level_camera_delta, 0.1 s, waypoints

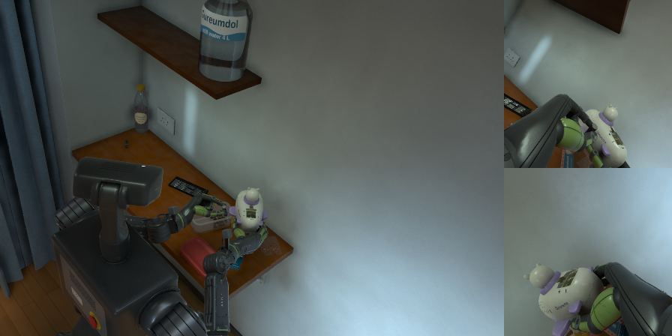R 145 1120 1095, -3 12 99, 100 3 3, 73, tips 16 3 125, 21 92 126, 4 90 125, -12 85 121, -28 104 102. L 48 1061 1091, 98 17 10, 5 25 -97, 2, tips 15 -35 125, 16 -59 126, 7 -44 67, -10 -41 60, -22 -40 54. Base. Camera 1271, 9 62 78, 99 -14 0

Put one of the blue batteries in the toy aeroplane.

R501500501501499500486t505554487i499463496m500480497r500500500l500501499 L510470500500501500498t501493498i501506498m500500500r500500500l500499499 B500500500
